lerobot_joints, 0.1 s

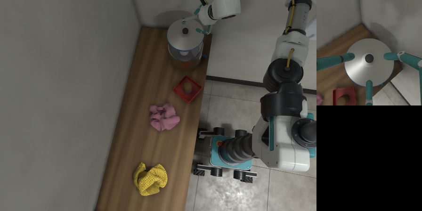R joints 82 106 -55 130 -103 96 4, 358 -511 409, 41 -39 -83, -89 -36 -28, 69, tips 0 -41 199, 35 21 199, -36 21 199. Torso joints 444. Base. Camera 325 131 1276, 15 -25 -96, -98 -13 -12
{"j1.pos": 82.1, "j2.pos": 105.5, "j3.pos": -55.4, "j4.pos": 130.4, "j5.pos": -103.2, "j6.pos": 95.6, "j7.pos": 4.2, "grip.pos": 40, "thumb_x.pos": 0.0, "thumb_y.pos": -41.2, "thumb_z.pos": 199.4, "index_x.pos": 35.3, "index_y.pos": 20.7, "index_z.pos": 199.3, "middle_x.pos": -35.8, "middle_y.pos": 20.7, "middle_z.pos": 199.2, "t1.pos": 444.0, "forward.pos": 0.0, "left.pos": 0.0, "turn_left.pos": 0.0}

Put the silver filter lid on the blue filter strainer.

{"done": true}
